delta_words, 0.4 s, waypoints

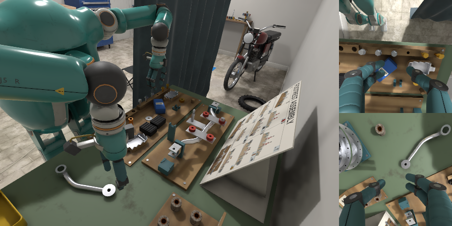R -92 377 273, 0 100 1, -51 -1 86, 43, tips 0 -31 146, 12 29 146, -12 29 147. L -23 400 799, 0 100 0, 55 0 84, 46, tips 0 32 146, 12 -31 147, -12 -31 147. Base. Camera 1346, 5 57 82, 100 -9 0

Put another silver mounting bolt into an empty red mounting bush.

R right 0 open 1t500500500i500500500m500500500 L left 18 down 36 away 10 tipnear 3 tipleft 2 close 16t500492500i500509500m500508500 B500500500
